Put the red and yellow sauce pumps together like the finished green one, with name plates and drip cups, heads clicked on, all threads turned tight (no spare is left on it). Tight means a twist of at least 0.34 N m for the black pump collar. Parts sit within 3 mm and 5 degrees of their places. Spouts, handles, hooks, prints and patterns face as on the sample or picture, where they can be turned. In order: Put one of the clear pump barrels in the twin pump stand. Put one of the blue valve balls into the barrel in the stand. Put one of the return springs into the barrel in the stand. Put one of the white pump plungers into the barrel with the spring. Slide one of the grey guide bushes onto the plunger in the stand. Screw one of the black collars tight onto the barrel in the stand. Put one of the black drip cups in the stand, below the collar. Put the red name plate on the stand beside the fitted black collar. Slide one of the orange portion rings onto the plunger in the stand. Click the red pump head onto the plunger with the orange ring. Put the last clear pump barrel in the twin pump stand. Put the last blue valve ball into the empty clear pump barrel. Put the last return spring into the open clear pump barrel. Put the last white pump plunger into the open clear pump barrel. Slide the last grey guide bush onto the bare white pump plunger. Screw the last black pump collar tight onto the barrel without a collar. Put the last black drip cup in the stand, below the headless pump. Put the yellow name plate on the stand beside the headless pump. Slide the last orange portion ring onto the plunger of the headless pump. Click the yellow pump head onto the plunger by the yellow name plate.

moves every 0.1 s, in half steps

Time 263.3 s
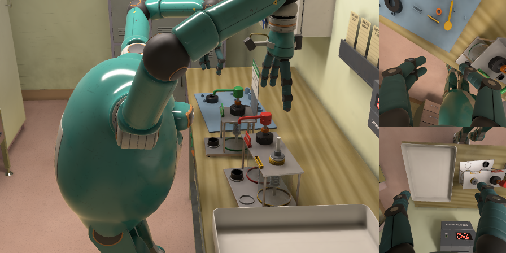C525 R551604514500600500487500599126t500425646i512574647m488574647e489573483 L521655706500600500557500418064t500541646i512460646m488460646e451604727

L496546619502494500500
L497552615502494500500
L501560612
L505566608500496500500
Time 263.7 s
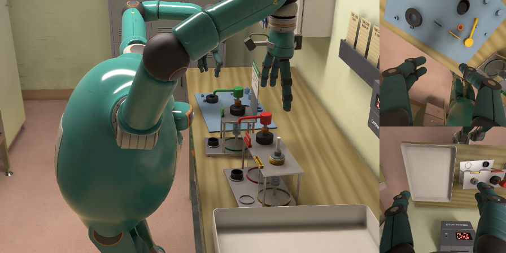C525 R551604514500600500487500599126t500425646i512574647m488574647e489573483 L520667731500600500560500420064t500541646i512460646m488460646e446605726

L509572604500494500500
L512578599502494500500
L512582595502494498500
L513586589502494498500
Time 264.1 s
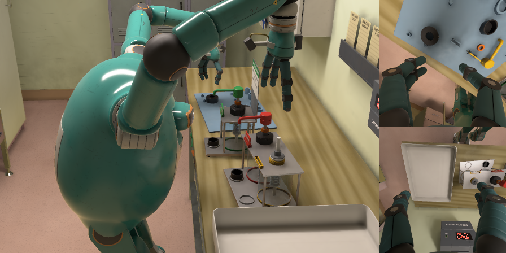C525 R551604514500600500487500599126t500425646i512574647m488574647e489573483 L522684753500600499564500423064t500541646i512460646m488460646e452608728

L514580577
L513572561502496500500e554522504
Re500500500 L511554539
L508534521502498498500
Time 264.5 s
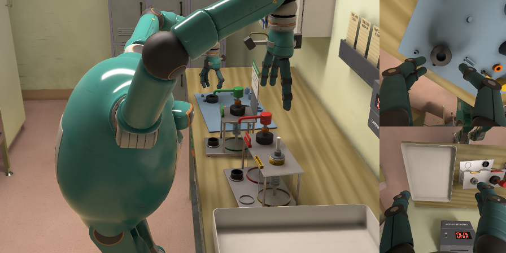C525 R551605515500600500487500599126t500425646i512574647m488574647e488572483 L524698765500600500565500424064t500541646i512460646m488460646e463613729

L501526508
L504504506
hold
hold
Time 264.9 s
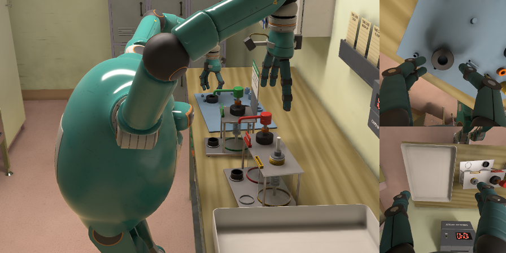C525 R551604514500600500487500599126t500425646i512574647m488574647e489573483 L524700766500600500566500425064t500541646i512460646m488460646e465614729

hold
hold
hold
L500514498498498500500
L500530498
